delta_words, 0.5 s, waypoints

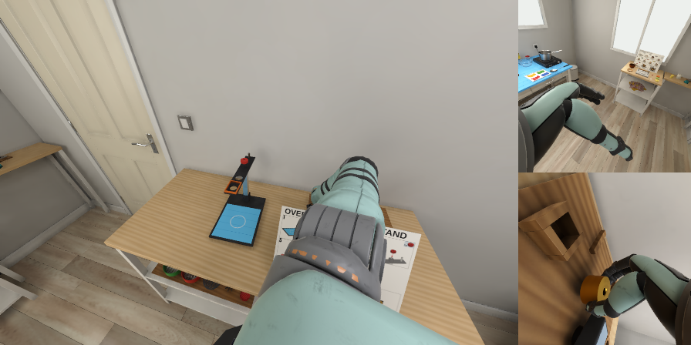R 391 679 567, 49 82 -29, 51 0 86, 38, tips 13 13 104, 18 64 105, 4 63 105. L -532 121 -130, -36 65 67, 82 -12 56, 81, tips 13 10 103, 18 -89 104, 3 -89 105. Base. Head -60 37. Camera 724, 0 60 80, 100 0 0

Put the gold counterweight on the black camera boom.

R left 81 up 79 away 35 ccw 11 close 15t501519496i499486497m500494498 L left 1 near 2 tipaway 0 B500500500
